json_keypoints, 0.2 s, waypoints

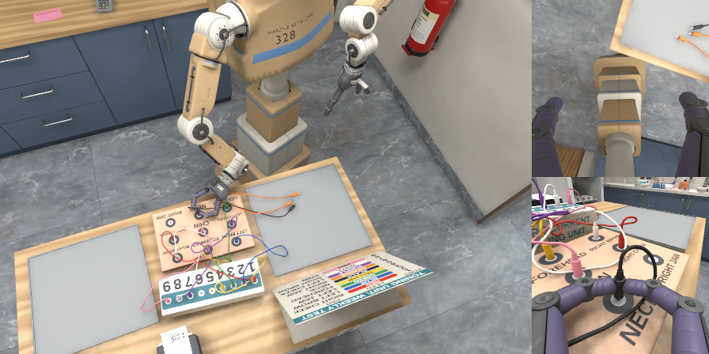R 245 -579 51, 18 -95 -24, -98 -19 1, 5, tips 0 -12 129, 0 10 130. L 347 -18 348, 0 0 -100, 0 -100 0, 126, tips 0 75 146, 0 -74 147. Base. Camera 781 -765 1310, -35 33 -88, 65 76 3
{"right": {"points": [223.2, -464.4, 79.8, 257.4, -576.4, 50.6, 232.8, -581.2, 50.8], "thumb": [0.0, -11.9, 129.2], "index": [0.0, 9.7, 130.2]}, "left": {"points": [346.9, -18.4, 468.3, 346.8, -91.4, 348.3, 346.8, 54.7, 348.4], "thumb": [0.0, 74.6, 146.0], "index": [0.0, -74.0, 146.6]}, "base": [0.0, 0.0, 0.000]}

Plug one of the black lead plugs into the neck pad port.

{"right": {"points": [223.6, -464.1, 64.7, 255.3, -576.4, 35.2, 235.7, -580.2, 35.3], "thumb": [0.0, 2.1, 120.1], "index": [0.0, -12.3, 115.0]}, "left": {"points": [347.2, -18.4, 468.3, 347.0, -91.4, 348.2, 347.1, 54.7, 348.3]}, "base": [0.0, 0.1, 0.001]}
